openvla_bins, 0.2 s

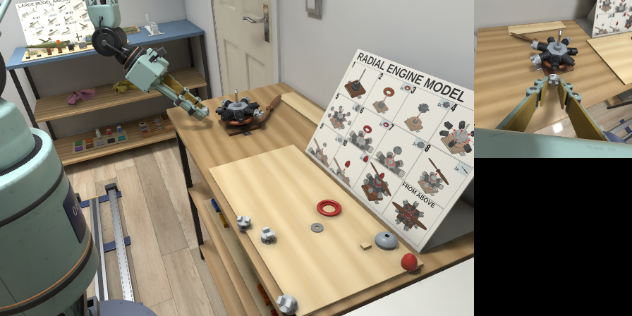R -123 -154 1188, 76 58 29, -10 54 -83, 28. Camera 1353, -9 -84 -53

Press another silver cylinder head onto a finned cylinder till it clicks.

138 128 127 128 128 128 37
